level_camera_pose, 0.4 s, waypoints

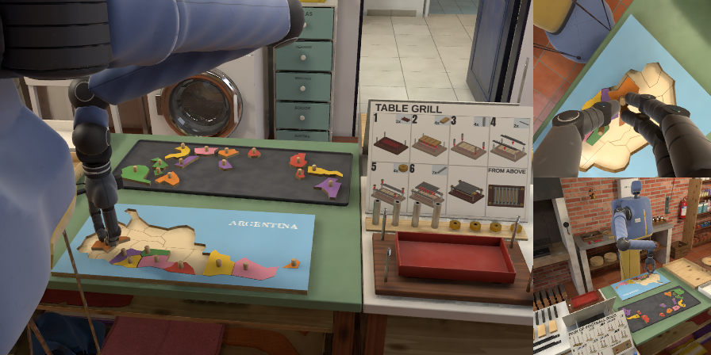R -388 801 1112, -1 100 3, -49 -3 87, 2, tips 0 -14 176, 15 13 178, -15 9 177. Base. Camera 1670, -1 50 86, 100 2 0
R403700528499600503451497587002t500500500i500500500m500500500 B500500500

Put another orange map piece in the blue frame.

R403703528497600504451496587000t500503499i500496499m500501500
